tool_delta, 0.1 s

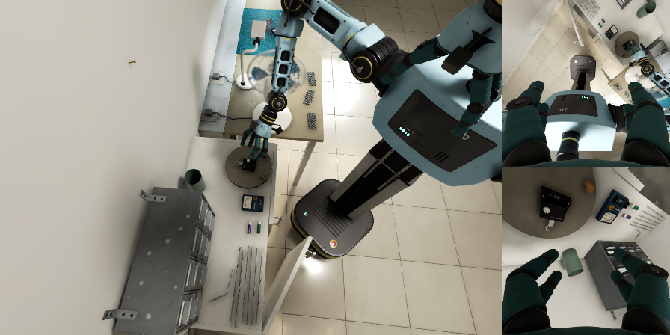R -8 872 482, -43 74 -51, 38 -36 -85, 75, tips 19 -46 131, 19 46 131, -19 46 131, -19 -46 131. L 279 307 266, 0 100 0, -64 0 77, 112, tips 19 66 131, 19 -66 131, -19 -66 131, -19 66 131. Camera 1856, -1 91 42, 100 1 0

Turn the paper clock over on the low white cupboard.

R533477538530507513501t500500500i500500500m500500500r500500500 L498500500500500500500
